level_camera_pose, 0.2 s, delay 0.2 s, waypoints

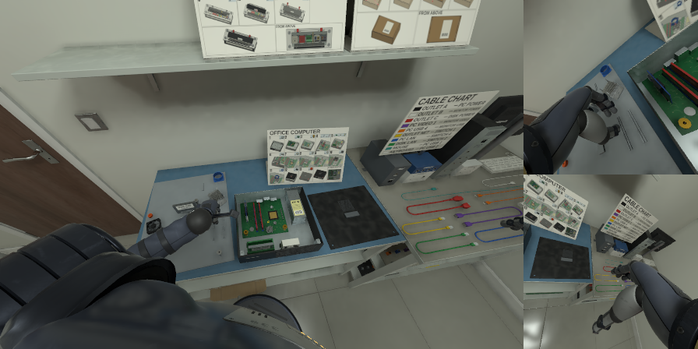R 513 353 107, 0 100 0, 37 0 93, 96, tips 15 -12 123, 21 106 124, 4 106 125, -13 107 122, -28 104 102. L -188 665 333, -1 100 2, 19 2 -98, 21, tips 15 -29 124, 24 -65 125, 7 -65 125, -10 -40 66, -21 -39 59. Base. Camera 788, 0 76 65, 100 0 0
R628588277500600500537500593096t500500500i500500500m500500500r500500500l500500500 L453666333499600502519502402021t500500500i500500500m500500500r500500500l500500500 B500500500

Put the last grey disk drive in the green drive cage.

L420669351499600505515505401021t500500501 B500500501
